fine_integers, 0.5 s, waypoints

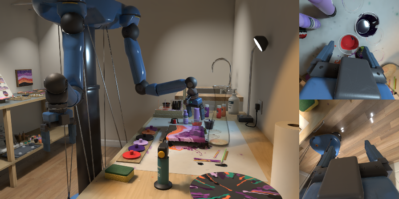R 363 -499 132, 0 0 -100, 1 -100 0, 94. L 474 383 86, 6 25 -97, 97 -23 0, 91. Base. Camera 1138 -967 426, -60 78 -15, 79 61 -1
36320,-49881,13163,-31402,-84,-41,9400,47385,38332,8605,-23237,-18367,-3054,9100,0,0,0

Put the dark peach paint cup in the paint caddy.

36255,-49838,13197,-31419,8,-2,9400,47554,39132,5474,-23251,-18369,-3073,8500,-7,-17,-3
